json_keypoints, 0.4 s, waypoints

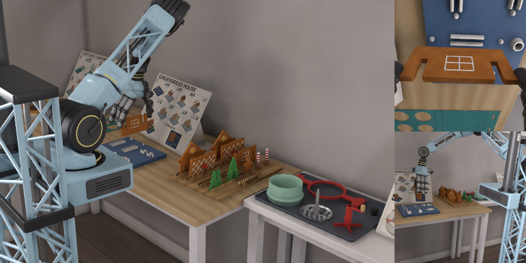R 576 530 168, -3 13 -99, -100 -8 2, 134, tips 0 -81 176, 30 95 177, 0 76 179, -30 95 176. Camera -539 -1314 908, 58 73 -35, 79 -62 1
{"arm": {"points": [579.8, 513.7, 287.2, 652.9, 536.2, 166.8, 499.4, 523.6, 169.8], "thumb": [0.0, -81.1, 176.3], "index": [30.3, 94.6, 176.6], "middle": [0.0, 76.3, 178.7], "ring": [-30.3, 94.7, 176.1]}}

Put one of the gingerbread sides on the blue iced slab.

{"arm": {"points": [559.6, 603.0, 263.5, 626.3, 627.1, 144.0, 487.0, 612.9, 145.4], "thumb": [0.0, -65.8, 179.4], "index": [30.3, 94.2, 176.7], "middle": [0.0, 51.4, 180.8], "ring": [-30.3, 94.5, 176.2]}}
